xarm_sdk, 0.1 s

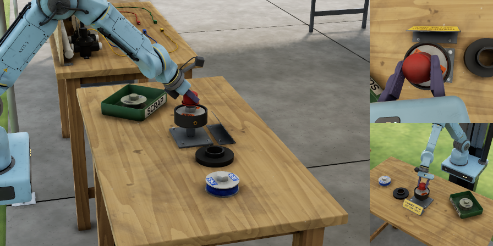R 686 3 140, 67 17 -72, 24 -97 0, 42. Camera 250 -1675 837, 22 89 -41, 97 -24 0
arm.set_servo_cartesian([686.0, 2.6, 140.2, 179.8, -43.8, 14.3])
arm.set_gripper_position(493)

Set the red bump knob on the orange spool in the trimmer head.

arm.set_servo_cartesian([686.7, 1.7, 138.7, 179.8, -43.8, 14.2])
arm.set_gripper_position(383)
